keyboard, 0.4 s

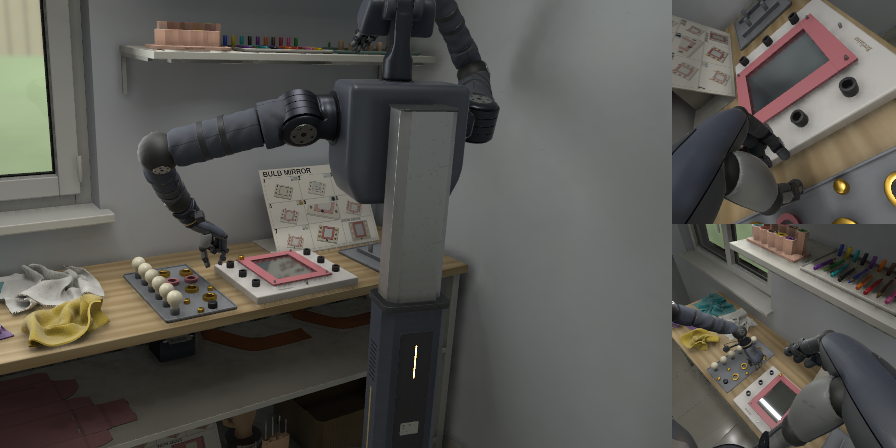R 101 44 1818, -26 87 -42, -85 0 53, 96, tips 15 -12 123, 21 106 124, 4 106 125, -13 107 122, -28 104 102. L -320 667 1817, 0 100 0, -79 -1 -61, 13, tips 16 -27 125, 15 -67 125, 6 -43 74, -10 -40 66, -21 -39 60. Base. Camera 1503, 1 28 96, 100 -5 0

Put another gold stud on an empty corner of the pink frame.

L> a29 f1 s90 e39 x1
